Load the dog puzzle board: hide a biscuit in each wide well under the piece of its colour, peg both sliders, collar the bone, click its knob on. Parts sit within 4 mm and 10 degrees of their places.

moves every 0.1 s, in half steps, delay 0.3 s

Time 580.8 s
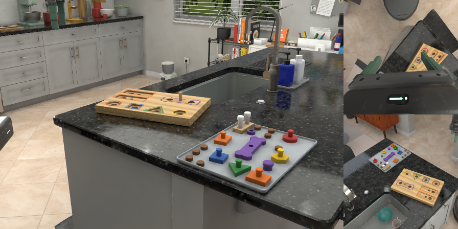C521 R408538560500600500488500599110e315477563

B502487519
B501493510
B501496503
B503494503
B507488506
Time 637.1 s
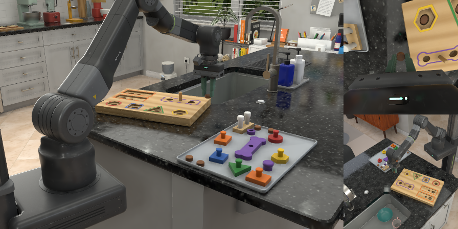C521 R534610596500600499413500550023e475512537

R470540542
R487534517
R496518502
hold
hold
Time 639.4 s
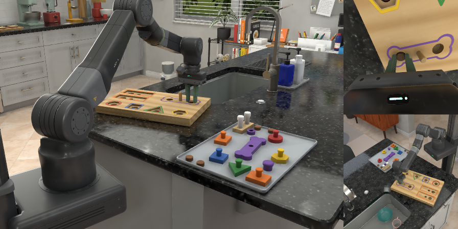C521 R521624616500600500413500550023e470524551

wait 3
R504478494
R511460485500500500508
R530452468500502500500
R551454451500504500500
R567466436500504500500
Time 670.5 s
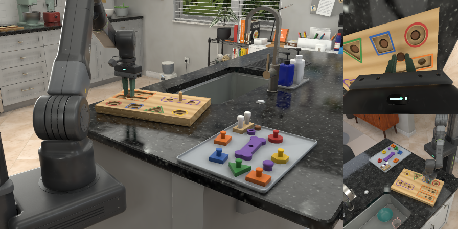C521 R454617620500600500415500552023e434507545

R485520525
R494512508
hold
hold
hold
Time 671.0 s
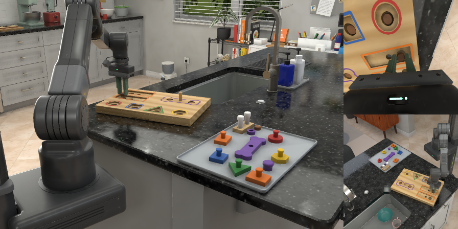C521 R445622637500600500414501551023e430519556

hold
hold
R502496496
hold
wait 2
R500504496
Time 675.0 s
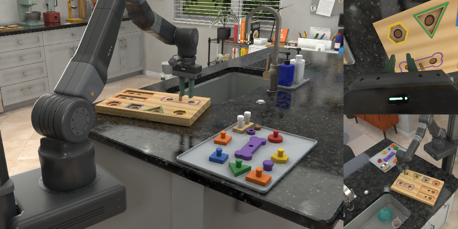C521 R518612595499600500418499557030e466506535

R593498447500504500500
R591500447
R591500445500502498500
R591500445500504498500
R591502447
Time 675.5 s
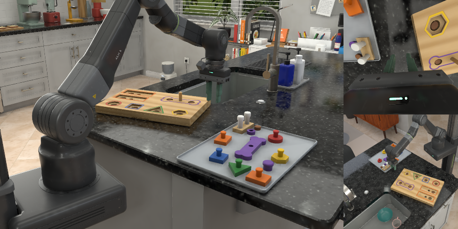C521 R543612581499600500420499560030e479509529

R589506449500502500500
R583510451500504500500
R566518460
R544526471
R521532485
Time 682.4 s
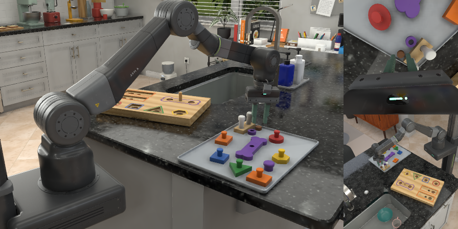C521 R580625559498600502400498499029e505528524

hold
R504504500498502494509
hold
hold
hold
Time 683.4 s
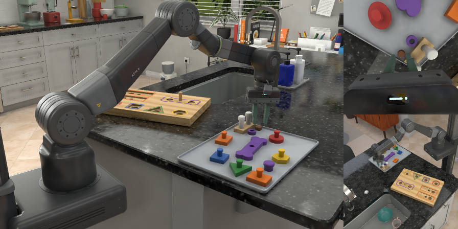C521 R581626559498600502400498500029e505528524

hold
hold
hold
hold
hold
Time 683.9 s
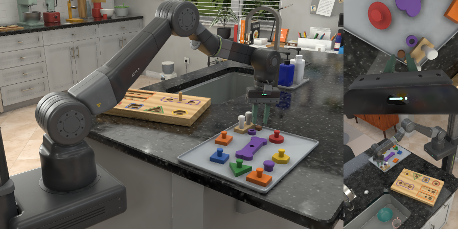C521 R581626559498600502400498500029e505528524

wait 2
R500498498500498500500
R500498498500490500500
R500498498500480498500
R500498498500472498500
R498498498500466498500
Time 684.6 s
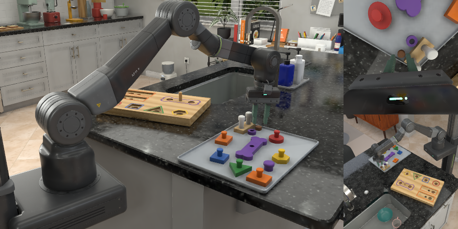C521 R581625559498600502400498499029e505528524

R498500498500464498500
R498498498500462498500
R498498498500462498500
R498500500498462498500
R496500500498462500500
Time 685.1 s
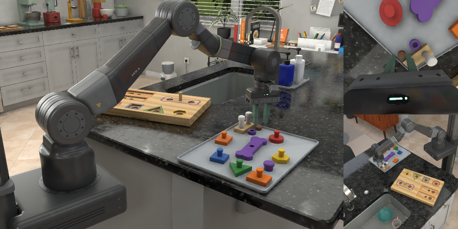C521 R581626559499600501404499472029e505528524

R494500500500464500500
R496498500500464498500
R496498500500466500500
R496500498500472500500
R498500498500478500500
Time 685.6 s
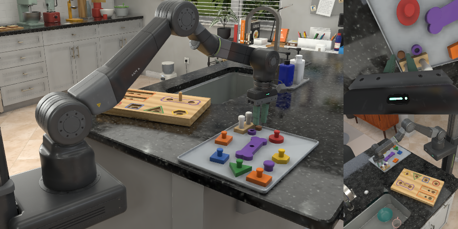C521 R581626559499600500420499440029e504528524

R498498498500488500500
hold
hold
R498498500
hold
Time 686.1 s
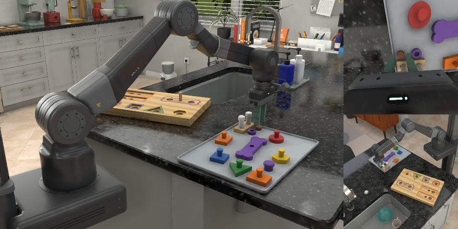C521 R580626559500600500437499423029e504527524

R496504500
R496512500
R496516498
R498516498
R498510498
R498506500
hold
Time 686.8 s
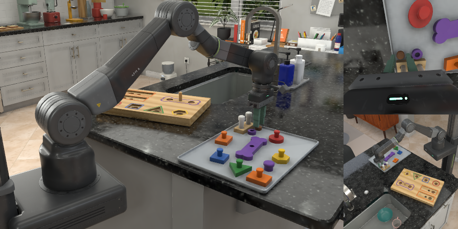C521 R580628559500600500437499423029e504528525

hold
R498500500500500500491
hold
hold
hold
R498498498
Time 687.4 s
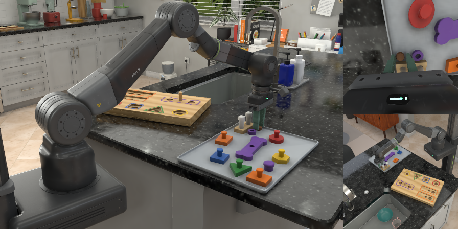C521 R580630559500600500437499423029e505529525

R498494498
R498486498500500500496
R500476498
R500470500
R498474500
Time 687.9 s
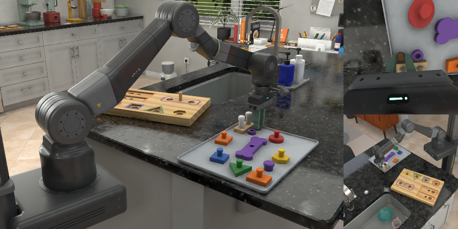C521 R580629559499600500437499423023e505529525

R498482498
R498492498
hold
hold
hold
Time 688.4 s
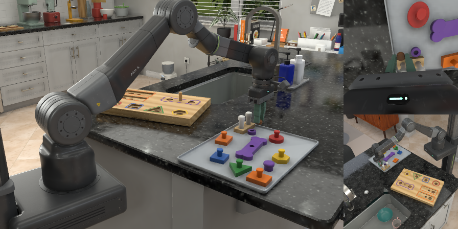C521 R580624559500600500437499423023e504526524

hold
R498498498
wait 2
R498478498
R498456498
R492444502
R483446511500504500500
R460452528500510500500
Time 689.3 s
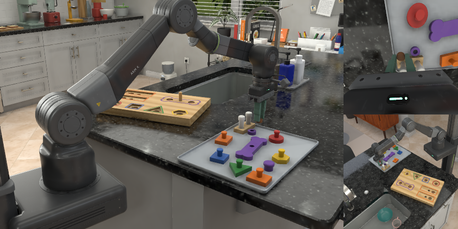C521 R580621559499600500437499423023e503525524

R436462544500516500500
R421476554500520500500
R415486559500520500500
R413492561500520500500
R413494561500522500500
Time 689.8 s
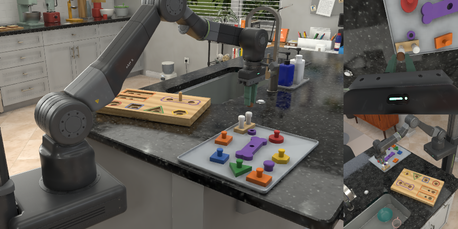C521 R570608567500600500430500429023e495517524

R413498561502522502500
R413498561502522500500
R413498561500522500500
R413498561500520500500
R415498561500520502500
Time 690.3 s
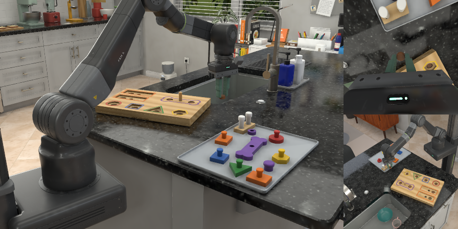C521 R546607584500600500417500445023e482511530

R415498561500522502500
R415498559502522500500
R413498559502522500500
R413498559500522500500
R415500561500522500500
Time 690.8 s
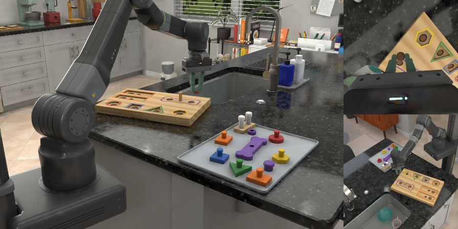C521 R523607602500600499407500463023e469509537

R415498561502520502500
R415498559502520502500
R415498559500522500500
R415498559500522500500
R413498559500522500500
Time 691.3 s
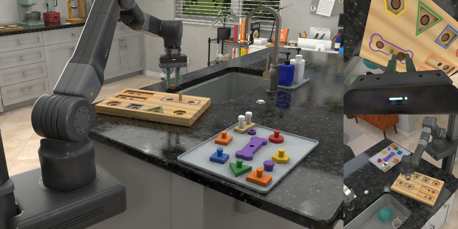C521 R499607619500600500401500483023e457511545

R415500559500522500500
R415502559502520502500
R415506559502520502500
R417516557500520500500
R421526554500520500500
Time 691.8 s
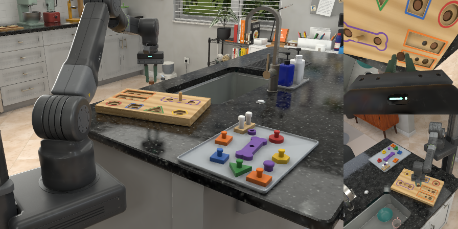C521 R475607637500600499400500504023e446518554

R432542546502518500500
R450552533502514500500
R471548518
R488536507
R496518500
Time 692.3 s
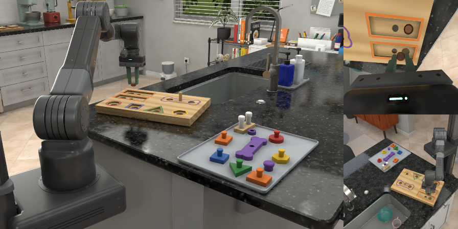C521 R455616652500600500403500522023e435530564

hold
hold
hold
hold
R502498496500502500500
R502500496
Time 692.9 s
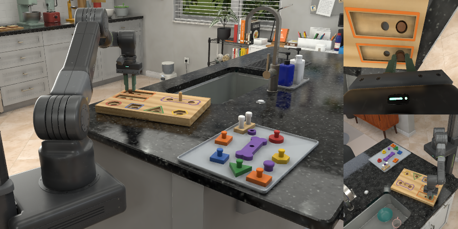C521 R452622654500600500403500524023e433536567

R502506496
R500510496
R500510498
R500508498
R500506498
R500502496500500500510
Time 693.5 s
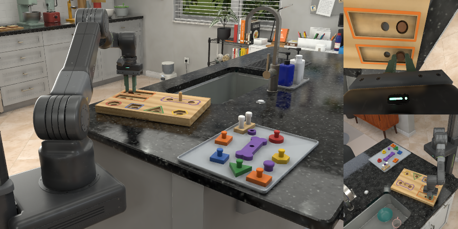C521 R452624654500600500403500525023e433536567

R500498496500500500507
hold
hold
hold
hold
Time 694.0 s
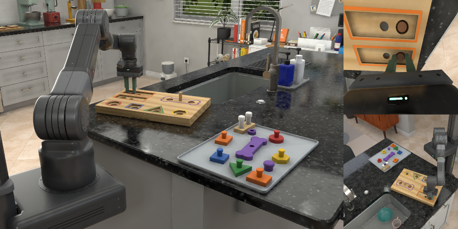C521 R452626654500600500403500525023e433537568

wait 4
R502498496
hold
hold
hold
R502478494
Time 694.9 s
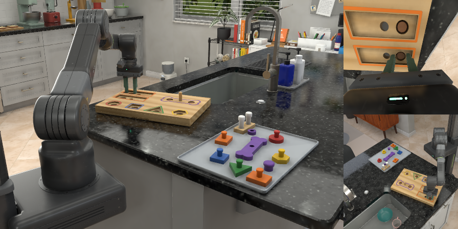C521 R453626654500600500403500525030e433537568

R505458488500500500504
R518450465
R531456440
R544464421502502500500
R549476411
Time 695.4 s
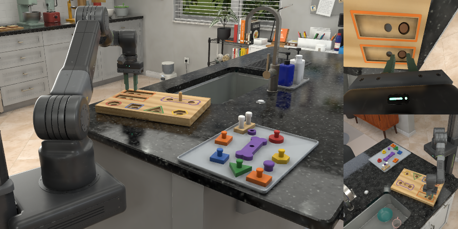C521 R454620652500600500403500525031e434534566

R551488405500502500500
R553494403
R553496405498502500500
R553496405
R553498405500502500500
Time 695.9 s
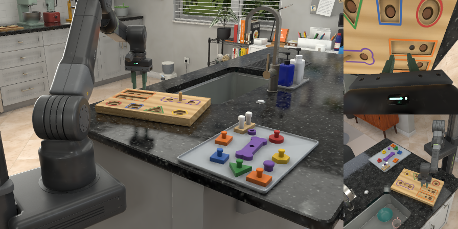C521 R466614629500600501403500526034e439514552

R551498405
R551498405500502500500
R553498405
R553498405498502498500
R551498405
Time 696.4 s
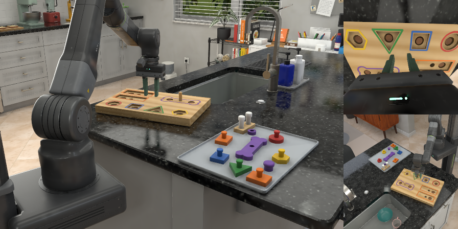C521 R481614603500600501404499527034e446501537

R551498405500502500500
R553498405500502500500
R553498405
R551498405500502500500
R551498405
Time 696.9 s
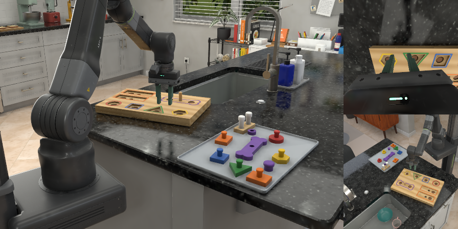C521 R495614577500600501404499529034e452494523

R553498405498502498500
R553498405498502498500
R551498405500502500500
R551498405500502500500
R551498405
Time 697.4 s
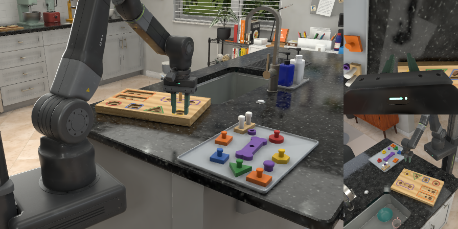C521 R510614551500600500405500531034e459489511

R551500407498502498500
R551502407
R553502407498502500500
R551506407500504500500
R547512413
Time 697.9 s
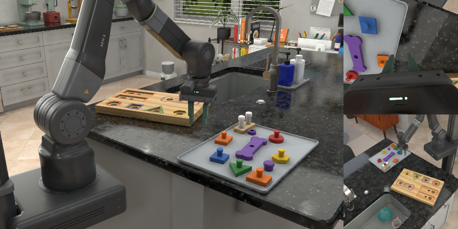C521 R524614525500600501405500532034e465487500

R540516424
R527520448
R516522471
R507514488
hold
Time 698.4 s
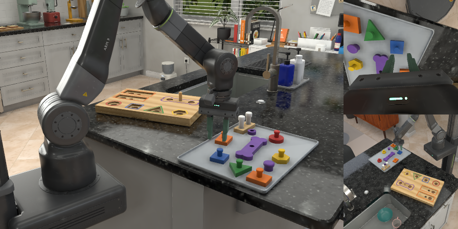C521 R536617502499600501406499534034e475489492

hold
hold
hold
hold
R496500502
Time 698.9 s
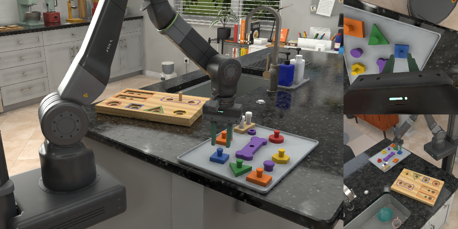C521 R538620500500600501406500534034e478491491

R494500504
R496498502
hold
hold
R498506498
R498514498
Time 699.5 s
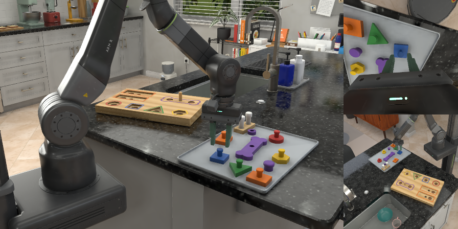C521 R538620500500600500406500534034e478491492

R498520500
R498524500
R498524500
R498518498
R498512498
R498508500
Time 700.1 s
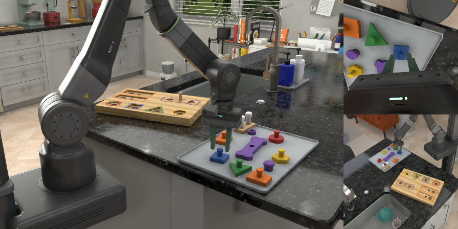C521 R538624500500600501406500534034e481493493

hold
hold
R496498498500500500466
hold
R498498500
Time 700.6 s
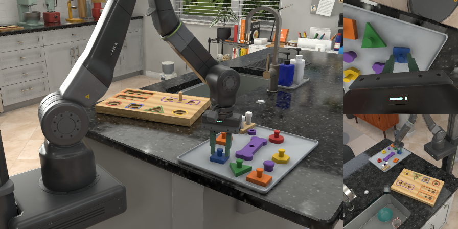C521 R538627500500600501406500534034e483494494

hold
hold
hold
hold
R498492498
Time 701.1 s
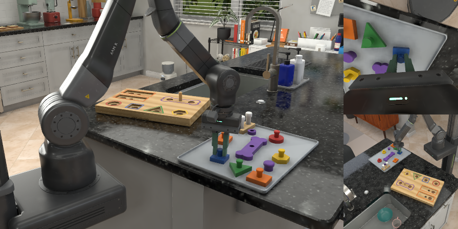C521 R538627500500600500406499534018e483494494

R498486498
R498478500
R498472500
R498474500
R498482500
R498490500
hold
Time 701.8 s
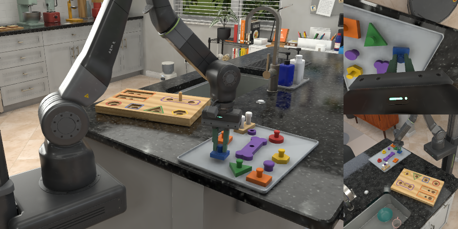C521 R538623500500600500406499534018e480492493

hold
hold
R492484506
R483468519
R466464542
R449470563500498500500
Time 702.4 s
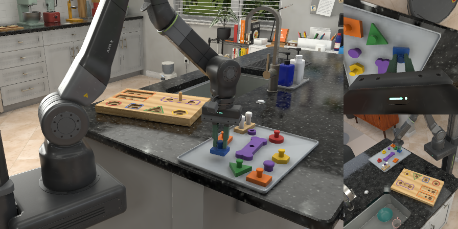C521 R538621500500600500406499534018e479491492

R440478575500496500500
R436486582
R436494582500498500500
R436496582500496500500
R437498584502496502500
